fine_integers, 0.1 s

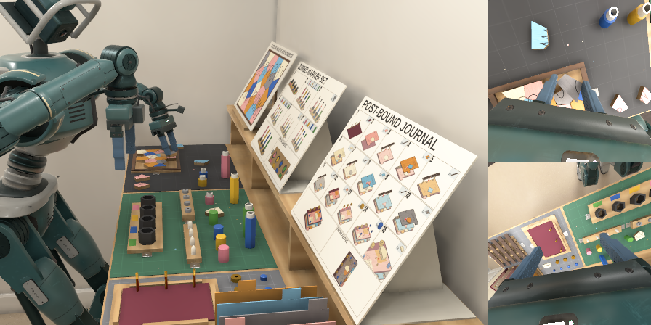R 311 -332 290, 1 0 -100, 0 100 0, 110. L 317 432 70, 31 -12 -94, -35 -94 1, 46. Base. Camera 550 -1456 652, 2 95 -31, 100 -1 2
31084,-33160,28997,6,31301,-51,11000,31713,43202,6989,29844,-5298,5108,4624,0,0,0

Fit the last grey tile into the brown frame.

31056,-33145,28976,5,31306,-65,11000,30846,48332,6447,29115,-7644,4960,4025,-4,14,0
